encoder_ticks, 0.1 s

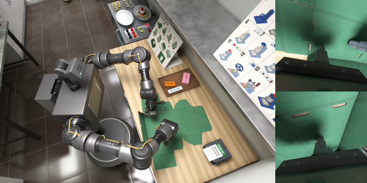R joints 96 20 -114 80 -58 35 51, 532 -117 18, -30 35 -89, -94 -27 21, 0. L joints 108 -4 -122 95 -50 16 20, 478 -19 31, -3 -8 -100, 18 -98 7, 0. Torso joints 694. Base. Camera 489 -530 1183, -9 53 -84, 100 2 -9
3137,2279,750,2961,1390,2441,2632,0,3280,1998,657,3128,1477,2234,2280,0,694,0,0,2048

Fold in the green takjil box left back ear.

3125,2273,743,2953,1395,2433,2630,0,3294,2012,615,3069,1467,2275,2208,0,692,0,0,2048
